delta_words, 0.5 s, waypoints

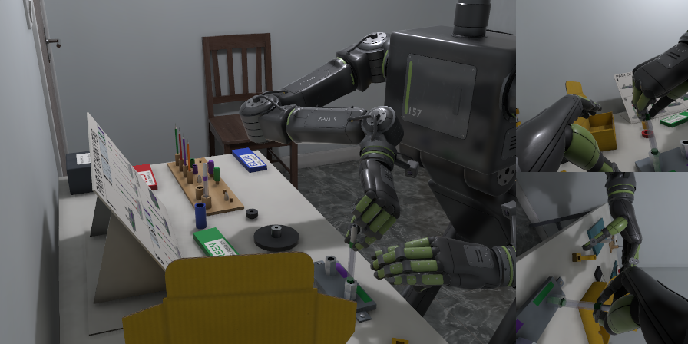R 163 472 785, -59 77 -26, 36 -4 -93, 0, tips 14 37 124, 16 58 125, 6 44 66, -9 40 59, -20 39 56. L 220 478 696, -72 61 32, 69 66 30, 96, tips 15 12 123, 21 -106 124, 4 -106 125, -13 -107 122, -28 -104 102. Base. Camera 600, 0 40 92, 100 1 0

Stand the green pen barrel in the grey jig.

R left 1 up 1 tipaway 0 open 1t502513496i502487495m500500500r500500499l500501501 L right 0 B500500500
